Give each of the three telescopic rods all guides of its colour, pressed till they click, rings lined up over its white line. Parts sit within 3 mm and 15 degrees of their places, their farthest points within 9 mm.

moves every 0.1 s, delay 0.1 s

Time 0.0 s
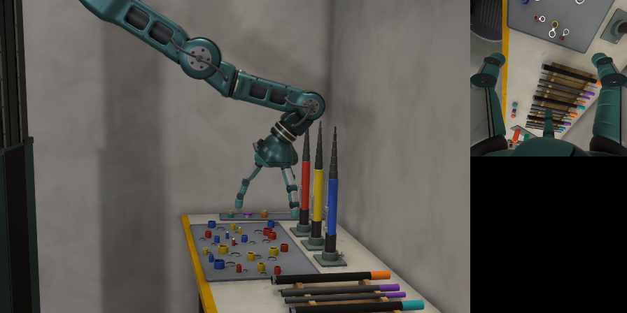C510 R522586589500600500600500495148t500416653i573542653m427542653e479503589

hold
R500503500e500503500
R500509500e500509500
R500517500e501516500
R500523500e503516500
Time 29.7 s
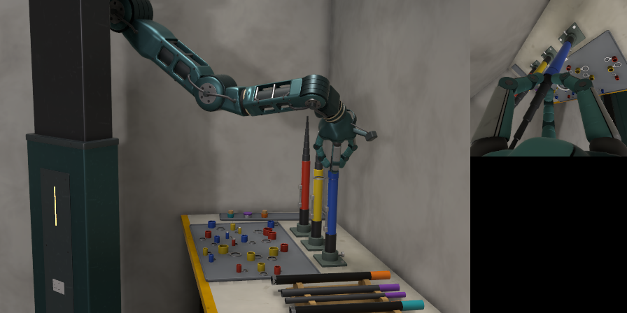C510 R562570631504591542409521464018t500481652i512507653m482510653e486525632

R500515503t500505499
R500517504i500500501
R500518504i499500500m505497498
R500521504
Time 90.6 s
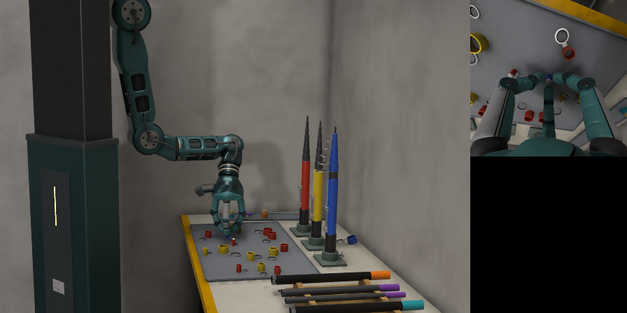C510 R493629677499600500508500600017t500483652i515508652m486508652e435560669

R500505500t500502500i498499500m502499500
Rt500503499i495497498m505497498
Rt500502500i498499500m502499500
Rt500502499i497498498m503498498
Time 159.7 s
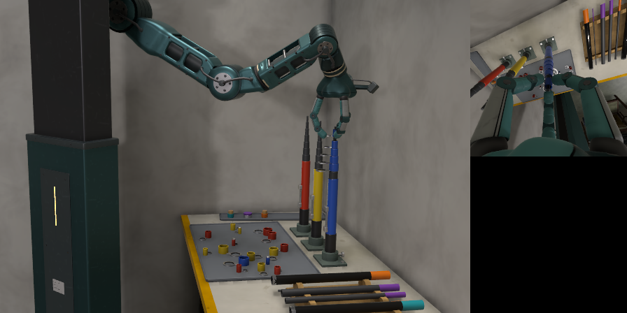C510 R562550633499600500434500425020t500483649i512507648m479512652e494519640

Rt500502500i497499500
Rm502499500
Rt500502499m504498499
Rt500501500i499499500m502499500
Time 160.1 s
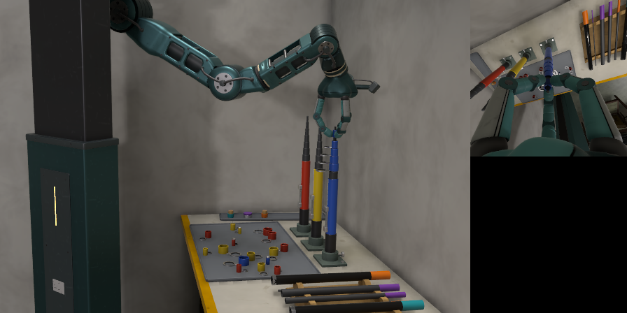C510 R562550633500600500434500425010t500485650i511506649m488507649e494519640

hold
hold
Rt500500501i500500501m501500500
Rt500499501i501501501m500500501
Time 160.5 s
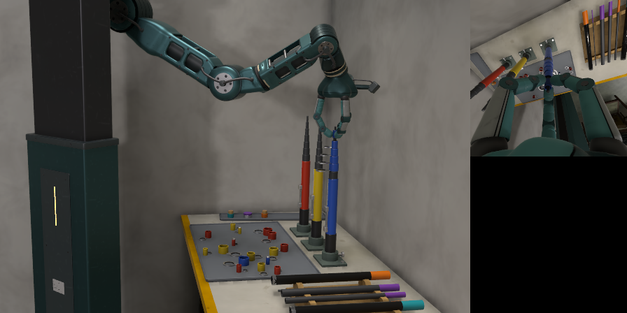C510 R562550633500600500434500425010t500485650i511506649m488507650e494519640

R501498500
R501496500t500501500
R500492500i499499500m502499499
R500488500t500502499i498499499m504498498
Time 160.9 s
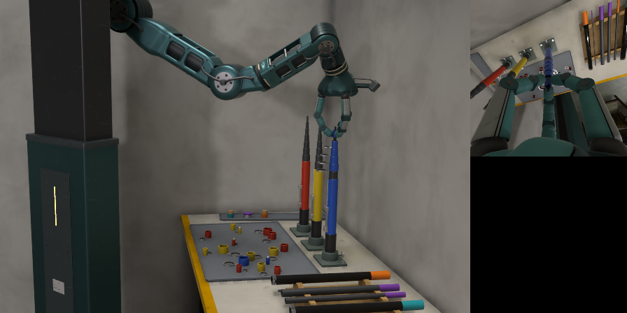C510 R563549633500600500434500425012t500485651i512507650m487508651e494518640

R500483500i497498499
R499481500t500502499m504498498
R499484500
R500490500
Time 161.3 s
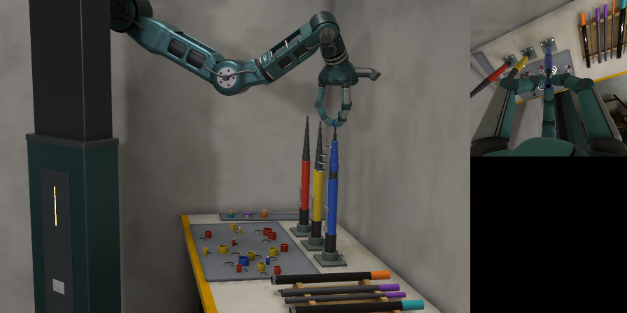C510 R562541633500600500434500425010t500486650i511506650m488507650e496515639

Rt500502500
hold
Ri497498499
Rt500503499m504498499
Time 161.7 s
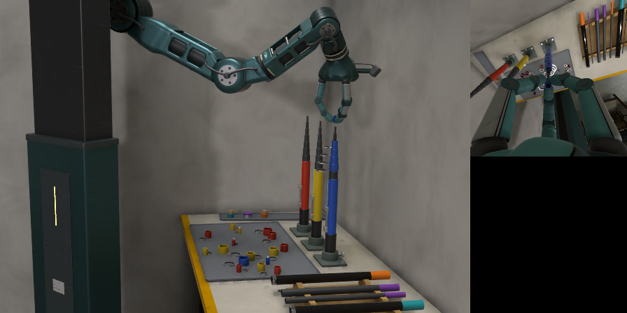C510 R563540633500600500434500425010t500486651i511506650m488507650e497514639

R500498500
R500492500
R497487500i496498498m505497498
R484496495500500501500
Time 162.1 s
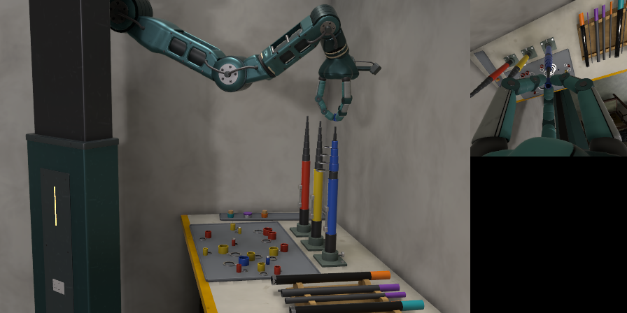C510 R563538633500600500434500425009t500487651i511506650m488507651e497513639

R470512489
R460532486501500501500t500503499
R456546486501500501500t500504498i495497497m506497497
R456553486i496497498m505497498
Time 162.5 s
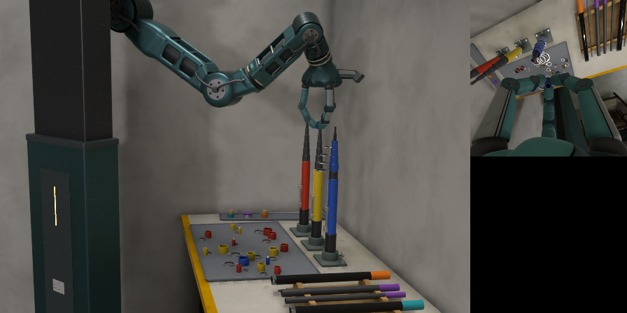C510 R549546628499600501434500425009t500486651i511506650m489506651e490523637

R457554486501501501500t500503499i497498498m504498498
R456555486501502501500
R456555486500502500500
R456555487500502499500
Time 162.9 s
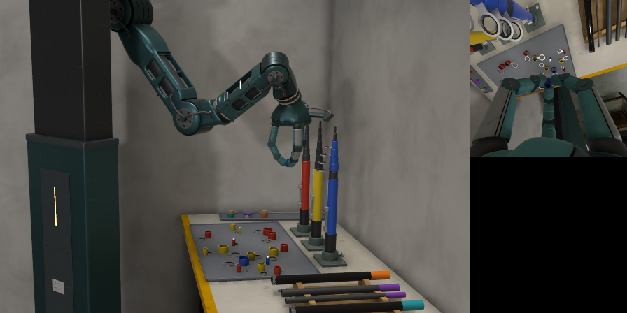C510 R530570622498600502432500426009t500487651i511506650m489507651e471541638

R457554487500502500500
R457555487500502500500
R458555488499503500500
R458556488499503500500
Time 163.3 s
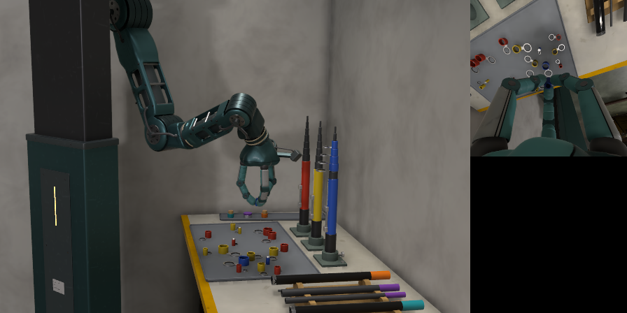C510 R511594616500600502430501429009t500487651i511506650m489507651e452553643

R459556488499503500500i496497498m505497497
R463554490499503500500t500504498i495497498m506496497
R470550493499503500500t500505497i494496497m507496496
R480542495499502500500t500506497i494496497
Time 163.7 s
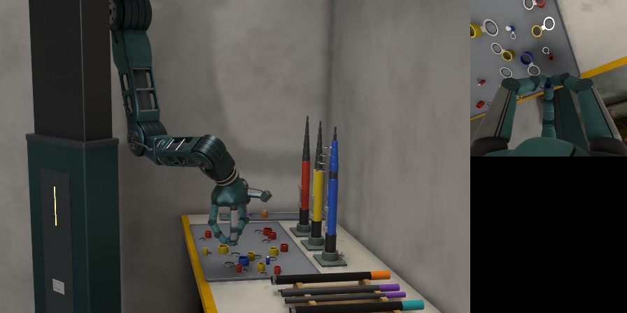C510 R494618612500600501427501432009t500487651i510506650m489506651e439557649

R490532497
R497521499499500500500m508496496
R500512500t500504499i495497498m506497497
R500505500t500501499i498499499m502499499
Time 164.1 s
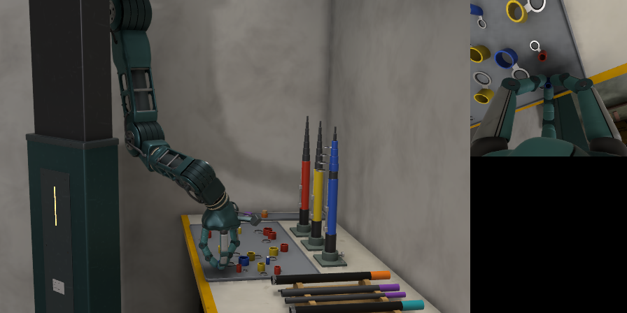C510 R490631610500600500426500433008t500487651i510506650m489506651e437558649

R500502500t500499500i501500500m499500500
R500501500i501501500m499501500
Rt500498500i502501500m498501500
hold
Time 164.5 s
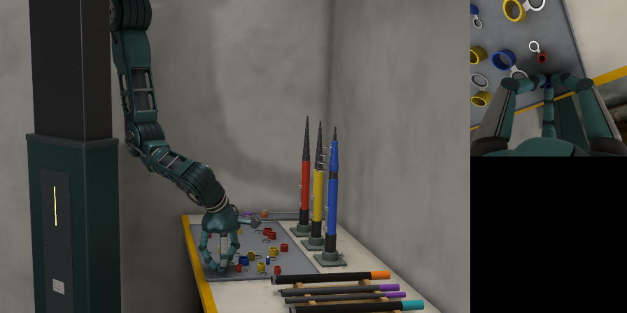C510 R490632610500600500426500433011t500486651i512507651m488507651e437558649

hold
Rt500497500i503502500m497502500
Rt500493501i507504501m493504501
Rt500493501i507504501
Rt500494501i506503501m495503501
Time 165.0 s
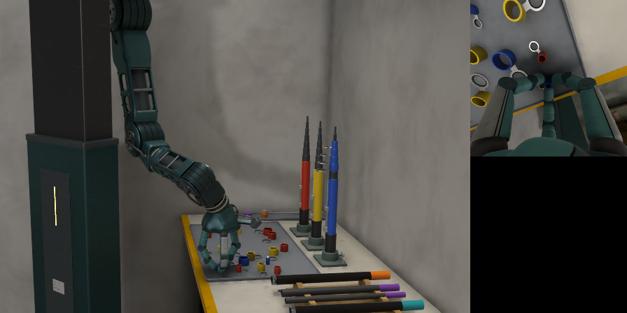C510 R490632610500600500426500433019t500482651i515509651m484509651e437558649

Ri503502501
Ri502501501
hold
hold
R500493500t500501500i499499500m501499500
